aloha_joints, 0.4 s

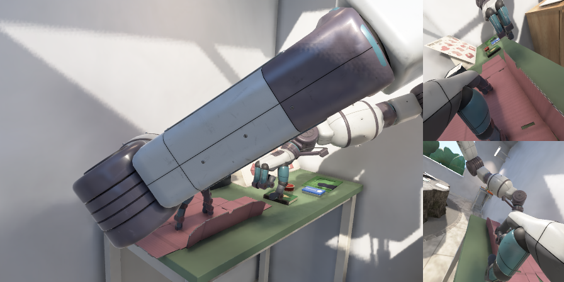R joints 52 62 -76 112 106 -28 -50, 494 -123 890, 2 33 -94, 31 89 32, 4, tips 24 27 133, 30 52 80, 7 50 80. L joints 54 33 -65 85 81 -56 -48, 643 27 821, 2 -2 -100, -10 99 -2, 118, tips 23 8 152, 30 -130 154, 6 -130 154. Torso joints 565. Base. Camera -67 669 1267, 69 -69 -21, -70 -71 3
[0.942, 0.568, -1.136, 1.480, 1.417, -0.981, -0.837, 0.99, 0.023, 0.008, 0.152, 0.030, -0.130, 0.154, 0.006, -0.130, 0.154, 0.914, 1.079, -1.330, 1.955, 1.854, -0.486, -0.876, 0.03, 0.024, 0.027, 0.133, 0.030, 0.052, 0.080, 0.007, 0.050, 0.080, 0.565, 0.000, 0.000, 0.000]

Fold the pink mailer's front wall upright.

[0.956, 0.556, -1.159, 1.463, 1.386, -1.006, -0.810, 0.86, 0.024, 0.008, 0.152, 0.030, -0.130, 0.154, 0.006, -0.121, 0.157, 0.941, 1.099, -1.368, 2.054, 1.198, -0.452, -0.040, 0.03, 0.024, 0.027, 0.134, 0.030, 0.052, 0.080, 0.008, 0.050, 0.080, 0.563, 0.000, 0.000, 0.000]
